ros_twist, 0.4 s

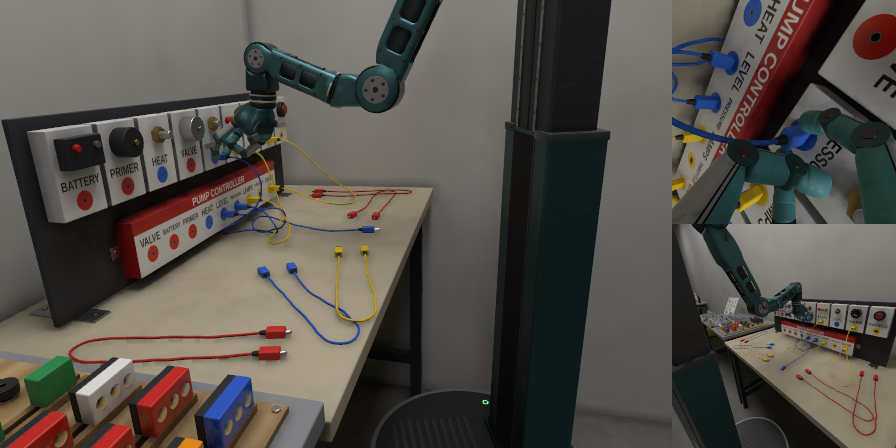R 571 -143 201, 69 -20 -70, 67 -20 72, 34, tips 0 27 114, 21 12 153, -21 12 152. Base. Camera 292 963 372, 3 -95 -30, -100 -1 -5

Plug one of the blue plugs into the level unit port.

twist: {linear: {x: -0.080, y: 0.022, z: 0.019}, angular: {x: -0.05, y: -0.16, z: -0.07}}
gripper: {position: 0.033}
thumb: {thumb_x: 0.000, thumb_y: 0.000, thumb_z: 0.000}
index: {index_x: 0.000, index_y: 0.000, index_z: 0.000}
middle: {middle_x: 0.000, middle_y: 0.000, middle_z: 0.000}
cmd_vel: {linear: {x: 0.000, y: 0.000}, angular: {z: 0.000}}
